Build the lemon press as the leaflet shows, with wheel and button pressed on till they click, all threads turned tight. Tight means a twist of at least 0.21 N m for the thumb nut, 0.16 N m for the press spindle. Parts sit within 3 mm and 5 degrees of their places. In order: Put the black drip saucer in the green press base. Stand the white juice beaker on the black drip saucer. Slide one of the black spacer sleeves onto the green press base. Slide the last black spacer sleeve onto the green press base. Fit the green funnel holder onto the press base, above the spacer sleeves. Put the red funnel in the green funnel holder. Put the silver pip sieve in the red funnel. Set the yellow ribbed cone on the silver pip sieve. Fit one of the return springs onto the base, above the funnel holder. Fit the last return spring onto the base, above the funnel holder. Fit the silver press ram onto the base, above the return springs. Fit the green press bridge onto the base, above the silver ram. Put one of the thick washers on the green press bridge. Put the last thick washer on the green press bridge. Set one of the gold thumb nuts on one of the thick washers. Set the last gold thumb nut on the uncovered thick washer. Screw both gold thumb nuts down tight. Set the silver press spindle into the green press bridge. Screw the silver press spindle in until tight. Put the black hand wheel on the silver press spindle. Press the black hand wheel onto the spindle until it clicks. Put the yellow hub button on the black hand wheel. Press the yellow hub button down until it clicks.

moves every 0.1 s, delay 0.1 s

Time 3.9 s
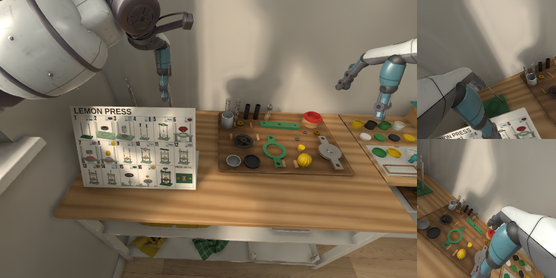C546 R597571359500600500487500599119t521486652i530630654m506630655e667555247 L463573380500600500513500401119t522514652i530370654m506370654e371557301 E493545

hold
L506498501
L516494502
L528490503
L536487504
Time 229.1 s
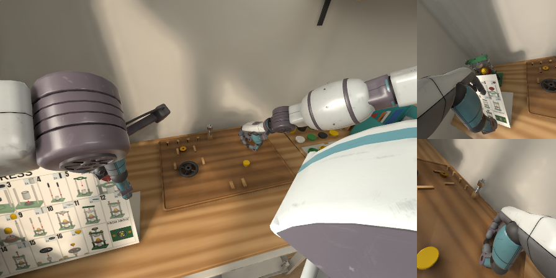C542 R543659417498600504440496580006t524537633i527574636m509554587e631535340 L443588313500600500578500438046t521488653i521397655m508446593e373508230 E448542

R501501500t501504499
R501498500t501507498i502493497m500501497
R500494500t501508497i502492496m500501497
R500491501t500510497i501491496m500501497
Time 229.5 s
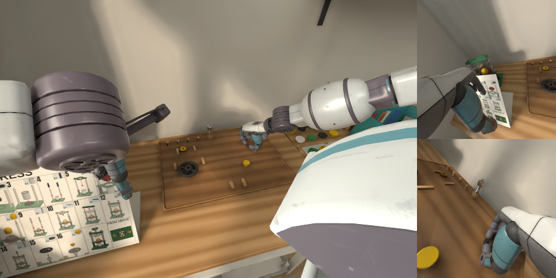C542 R544659417498600504440496580006t525538633i527573636m509554583e632535340 L443588313500600500578500438046t521488653i521397655m508446593e373508230 E448542

R500490500m500501497
R498488500
R495484499i502490495
R488479497
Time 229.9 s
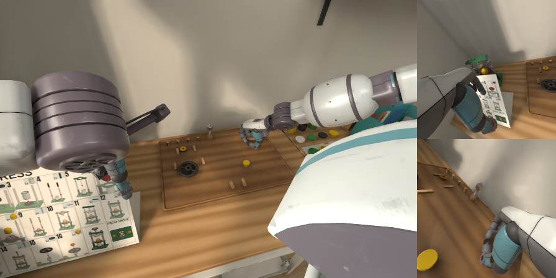C542 R543654417498600504440496580006t524538634i527573636m509556579e632532338 L443588313500600500578500438046t521488653i521397655m508446593e373508230 E448542

R479474495
R468470492499500500500
R460468490
R453467488e495507508
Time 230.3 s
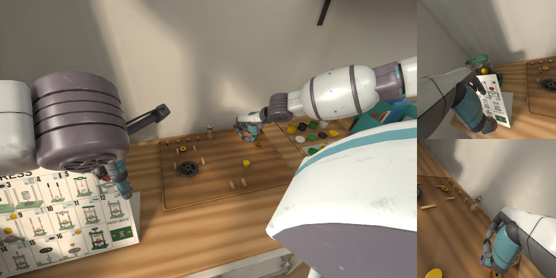C542 R534643415498600504440496580006t524538634i527573636m509556579e632530338 L443588313500600500578500438046t521488653i521397655m508446593e373508230 E448542

R449467487499501501500e491512512
R447467487e486512517
R447468486e483511520
R447468486500501501500e480513522
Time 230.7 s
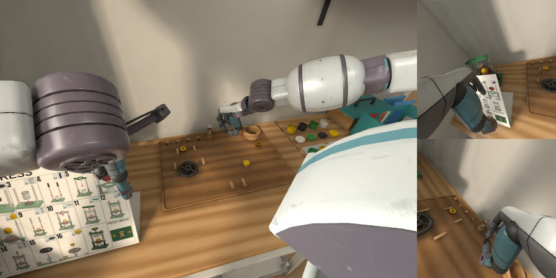C542 R513629409497600502441496581006t524538634i527573636m509556579e628534343 L443588313500600500578500438046t521488653i521397655m508446593e373508230 E448542

R447469485499501501500
R447469484499501501500
R448470484499501502500
R447470485499501502500
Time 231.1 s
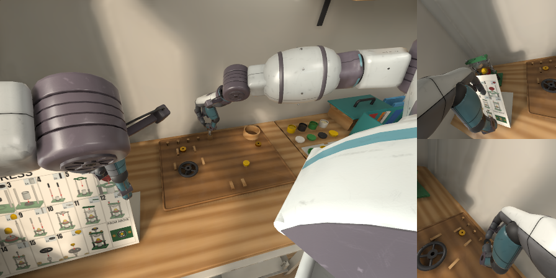C542 R490615403496600502443496582006t524538634i527573636m509556579e618540354 L443588313500600500578500438046t521488653i521397655m508446593e373508230 E448542

R447470485499501501500
R447471484499501501500
R446471484499501501500
R446471483499501502500t502510495
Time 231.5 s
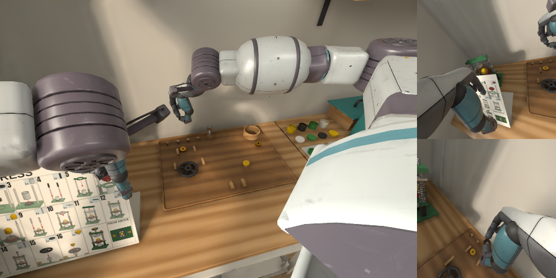C542 R467602396493600500444496583006t524538634i527573636m509556579e601545366 L443588313500600500578500438046t521488653i521397655m508446593e373508230 E448542

R446472483e447505524
R446473483499501501500
R445473483499501501500
R444475482500501502500
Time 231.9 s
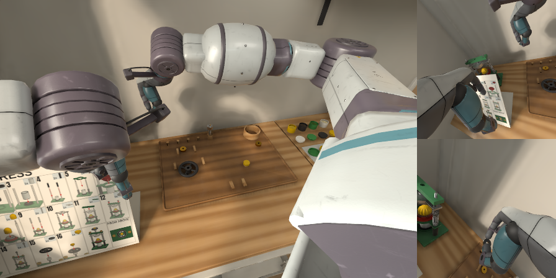C542 R443589388491600498446497584006t525538634i527573636m509556579e578547376 L443588313500600500578500438046t521488653i521397655m508446593e373508230 E448542

R444478482500501501500e437499512
R443481483500501501500e437497509
R443484483500501502500e438497505
R446495484e442501502
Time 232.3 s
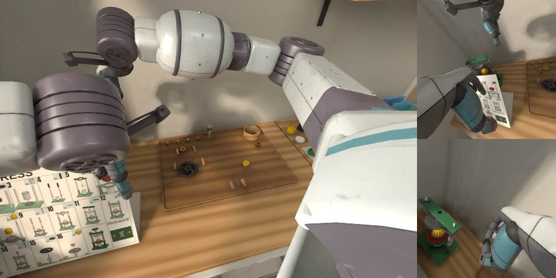C542 R418579381489599497447497585006t525538634i527573636m509556579e550548382 L443588313499600500578500438046t522488653i521397655m508446593e373508230 E448542

R450499486500500501500e448501499
R461510490e460505497
R472513494500501501500e474506497
R486516497e487507498
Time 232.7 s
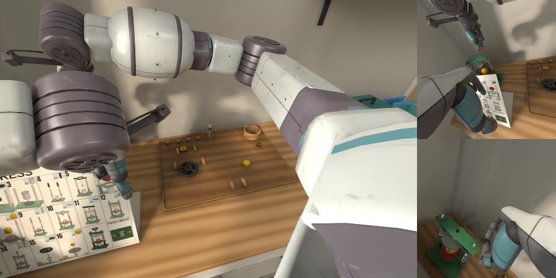C542 R397579375489599497447497585006t525538634i527573636m509556579e528548381 L443588313500600500578500438046t521488653i521397655m508446593e373508230 E448542

R496516499500500501500e499508500
R500509500
hold
hold
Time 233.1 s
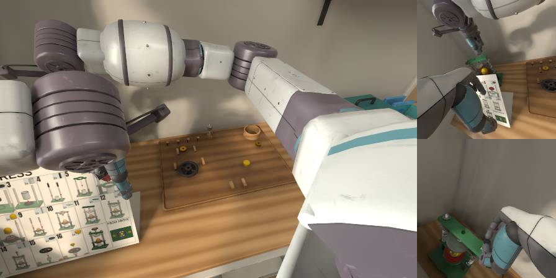C542 R393585374488599496448497585006t525538634i527573636m509556579e525551381 L443588313500600500578500438046t521488653i521397655m508446593e373508230 E448542

hold
hold
hold
R500501499501500500500
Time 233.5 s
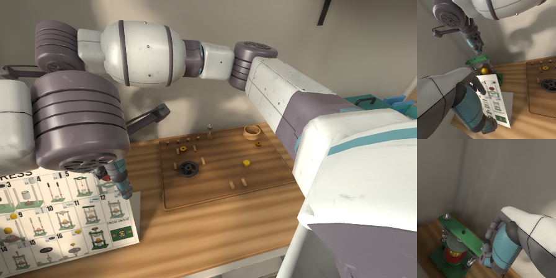C542 R393585374488599497448497585006t525538634i527573636m509556579e525551381 L443588313500600500578500438046t521488653i521397655m508446593e373508230 E448542

R500502498
R500501498501500499500
R500501499
R500503500
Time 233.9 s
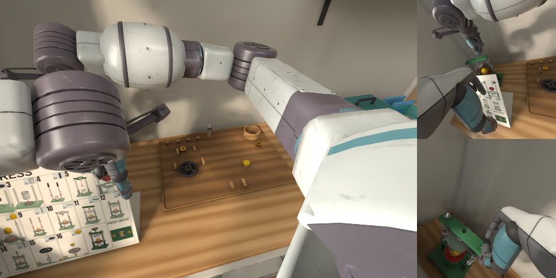C542 R393585373489599498448496585006t525538634i527573636m509556579e524551381 L443588313500600500578500438046t521488653i521397655m508446593e373508230 E448542

R500506501
R500506501
R500505500
hold
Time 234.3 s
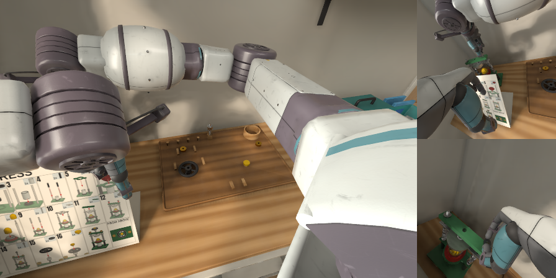C542 R393587373489599498448496585006t525538634i527573636m509556579e524552381 L443588313500600500578500438046t521488653i521397655m508446593e373508230 E448542

hold
hold
R500505499
R500510499
R500511500
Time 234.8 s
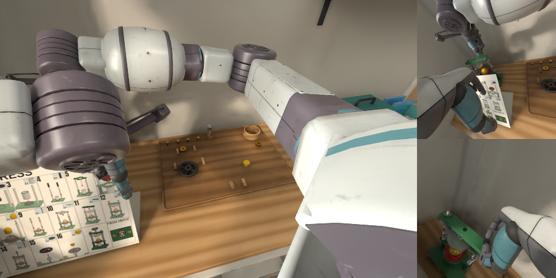C542 R393588373489599498448496585006t525538634i527573636m509556579e524552381 L443588313500600500578500438046t521488653i521397655m508446593e373508230 E448542

R500508500t501507497i501493497
Rt500503499i500498499
Rt500499500i500501500
hold
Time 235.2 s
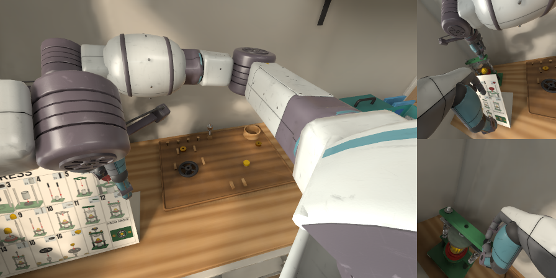C542 R393592373489599498448496585006t525538634i527573636m509556579e525554381 L443588313500600500578500438046t521488653i521397655m508446593e373508230 E448542

R500500500t500498500i500501500
Rt500497500i499505500m500499504
Rt500495499i499508499m500500507
Rt500494500i499509499m500500507
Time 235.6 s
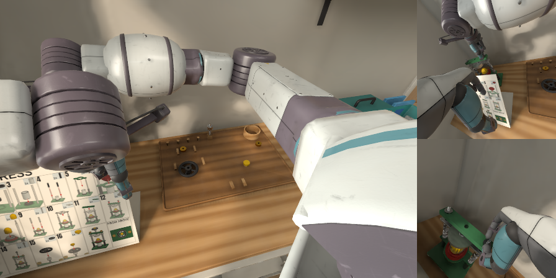C542 R393592373489599498448496585009t525536634i527575636m509555580e525554381 L443588313500600500578500438046t521488653i521397655m508446593e373508230 E448542

Rt499496500m500500507
Rt499499500m500499506
Rt500501500m500499505
hold
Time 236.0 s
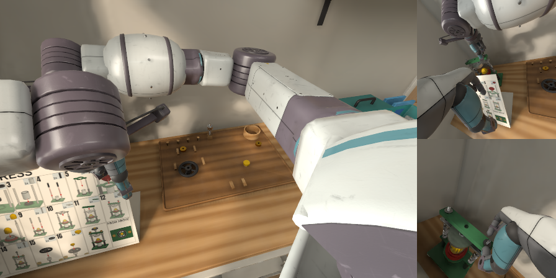C542 R393592373489599498448496585018t524531633i526584635m509555589e525554381 L443588313500600500578500438046t521488653i521397655m508446593e373508230 E448542

Rm500500502
hold
hold
R500494500
R500487500
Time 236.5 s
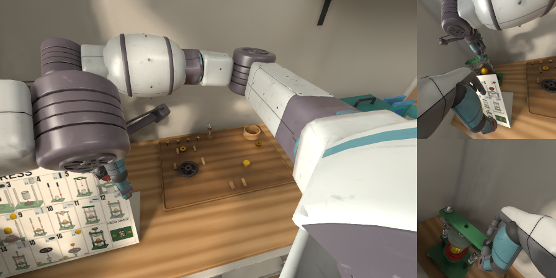C542 R393592373489599498448496585017t524532633i526584635m509554593e525554381 L443588313500600500578500438046t521488653i521397655m508446593e373508230 E448542

R500482500e500489501
R500481500
R500482500
R500485500
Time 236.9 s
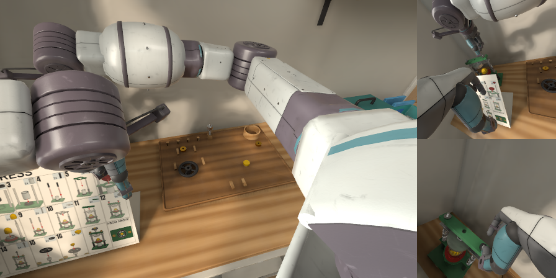C542 R393584373489599498448496585017t524532633i526584635m509554593e524550381 L443588313500600500578500438046t521488653i521397655m508446593e373508230 E448542

R500491500
hold
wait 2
Rt500497505i499505507m499500505
Rt500486515i500519517m498503525
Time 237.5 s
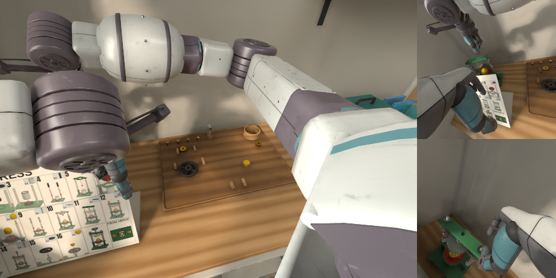C542 R393581373489599498448496585017t524532633i526584635m509554593e524549381 L443588313500600500578500438046t521488653i521397655m508446593e373508230 E448542

Rt500473519i501534518m498529550
Rt501465513i505536509m501567552
Rt499469503i507519501m502562531
Rt497483498i507509498m502545508
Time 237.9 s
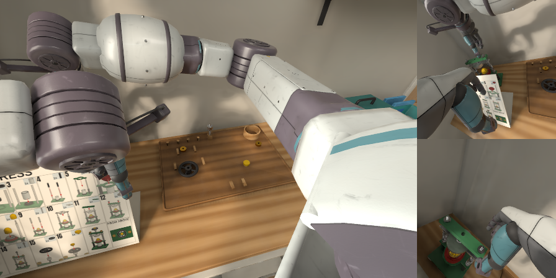C542 R393581373489599498448496585079t525504654i527621655m507585646e524549381 L443588313500600500578500438046t521488653i521397655m508446593e373508230 E448542

Rt497493498i504504499m501519500
hold
hold
hold
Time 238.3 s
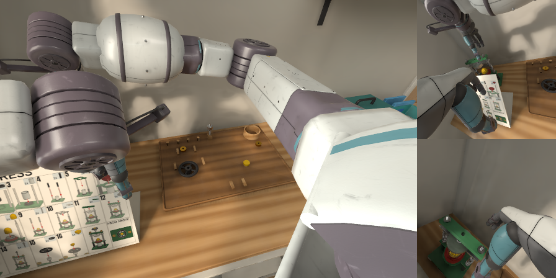C542 R393581373489599498448496585119t522486652i533630653m509630655e524549381 L443588313500600500578500438046t521488653i521397655m508446593e373508230 E448542

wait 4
R508507504t500506501i500494501m500498500
R516515509t500510501i500491501m500495500
R525521513500501500500t500512501i500489501m500491500
R531524516500502500500t499511500i500490500m500490500e532506501
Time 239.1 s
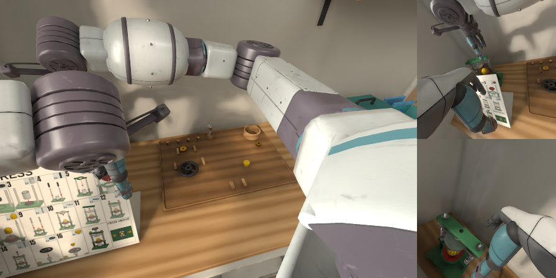C542 R397584375489599498448496585113t522492653i533624654m509628655e528551381 L443588313500600500578500438046t521488653i521397655m508446593e373508230 E448542

R537529519500506499500t499510500i500490500m500489500e537506501
R542532520500509499500t500510500i500490500m500490500e538507499
R546535521500512498500t500511500i500490500m500490500e538509498
R547533522500514497500t500511500i500490500m500490500e535506497
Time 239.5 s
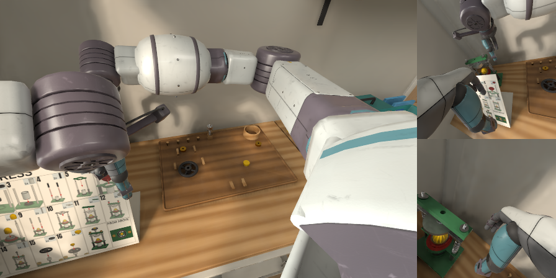C542 R412597382490599499455496589086t521506653i533610655m509614655e543554382 L443588313500600500578500438046t521488653i521397655m508446593e373508230 E448542

R548536522500515497500t500511500i500490500m500489500e532507496
R547534522500516497500t500510500i500489500m500489500e530506495
R548534522500517497500t500509500i500489500m500489500e528505495
R548534521500517497500t500507500i500495500m500489500e526502495
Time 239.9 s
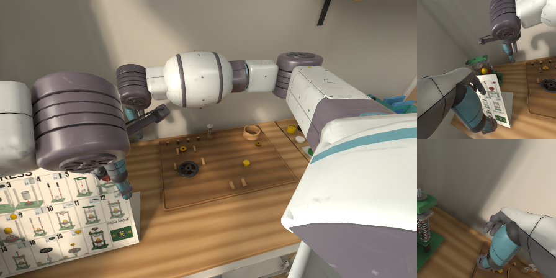C542 R433612392493600501476497597059t521520653i533597655m509601655e558557380 L443588313500600500578500438046t521488653i521397655m508446593e373508230 E448542

R547537521499516496500t500501500i500496500m500495500
R544536521499515497500t500502500m500496500
R540538519499513497500t500501500m500499500
R534537517500511498500t500506499i500496499m500496499
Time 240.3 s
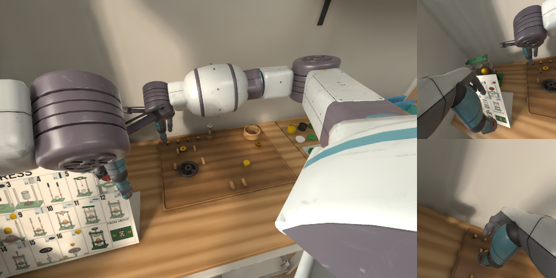C542 R453627401497600501500499600045t521525653i533590655m509591655e570558377 L443588313500600500578500438046t521488653i521397655m508446593e373508230 E448542

R524534513500508499500t500501500i501500500m500499500
R515530509500506499500i500501500
R507524505
R502517502500501499500e497504500
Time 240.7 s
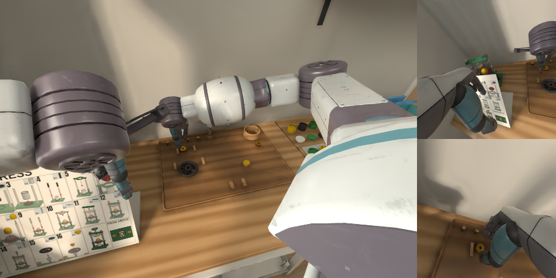C542 R465642407499600500513500599041t521527653i534589654m509589654e574562376 L443588313500600500578500438046t521488653i521397655m508446593e373508230 E448542

R501509500e496499501
Re497498501
hold
hold
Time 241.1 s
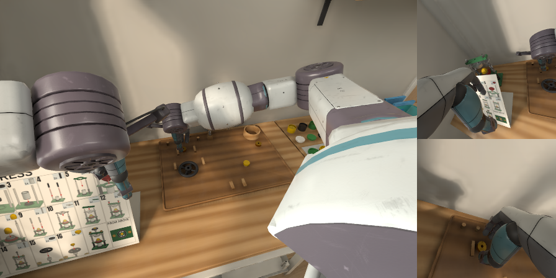C542 R466647408500600500514500599042t521527653i533589654m509589654e573562376 L443588313500600500578500438046t521488653i521397655m508446593e373508230 E448542

R500500500
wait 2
R500508500
R499516501t500502500i500499500m500498500
R499517501t500505500i500495500m500495500
